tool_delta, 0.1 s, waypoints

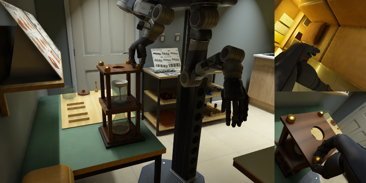R 5 163 865, 0 100 0, -75 0 66, 18, tips 15 29 124, 24 62 125, 7 62 125, -10 43 56, -22 41 51. L 332 310 654, 0 100 0, 21 0 98, 96, tips 15 12 123, 21 -106 124, 4 -106 125, -13 -107 122, -28 -104 102. Base. Camera 547, 0 32 95, 100 0 0

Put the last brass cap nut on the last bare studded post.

R500499501500500499485t500502500i499499500m500500499r500499500l500500500 L500500500500499500500 B500500500
